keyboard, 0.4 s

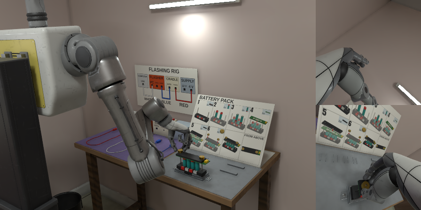R 68 552 1240, 0 100 -1, 97 0 22, 21, tips 15 32 134, 26 69 136, 6 69 135, -11 47 60. L -432 54 1622, 92 -17 36, 39 36 -84, 104, tips 9 10 133, 25 -112 135, 7 -113 135, -11 -113 131. Base. Camera 662, -2 27 96, 100 6 0

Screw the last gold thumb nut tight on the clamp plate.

R> r1 q42 z5 index 0 1 0 middle 1 1 1 ring 0 -2 7 L> s1
